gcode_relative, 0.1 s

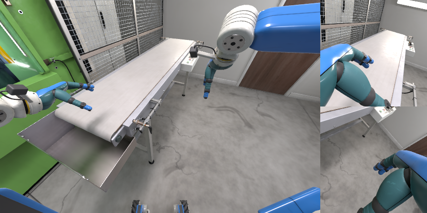R 516 -181 194, -12 4 -99, 93 -34 -13, 96, tips 15 -12 123, 21 105 125, 4 107 126. L 475 270 183, 31 -77 -56, -95 -31 -9, 96, tips 15 12 123, 21 -106 124, 4 -106 125. Base. Head 0 43. Camera 135 5 451, 73 0 -68, 0 -100 0

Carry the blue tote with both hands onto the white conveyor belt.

T1 G91 G1 X0.0 Y0.0 Z0.0 A0.0 B0.0 C0.0 S95.7
M100 (base) 20.1 -11.3 -2.7
